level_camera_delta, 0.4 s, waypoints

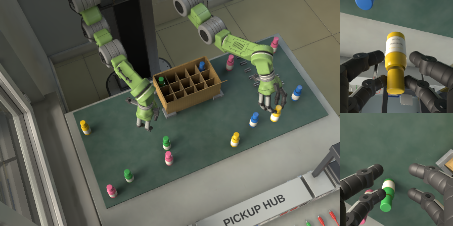R -154 1489 750, -1 100 0, 40 0 92, 31, tips 19 -23 146, 18 23 147, -18 23 147, -18 -23 147. L 371 1457 790, 30 86 -41, 80 0 59, 30, tips 18 23 146, 18 -23 146, -18 -18 147, -18 17 147. Base. Camera 1647, -4 88 47, 100 4 0

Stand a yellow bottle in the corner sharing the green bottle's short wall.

R499500500500500500501t500500500i500500499m500500500r500501500 L420445509500507500499t500500500i500501500m500511496r500488496
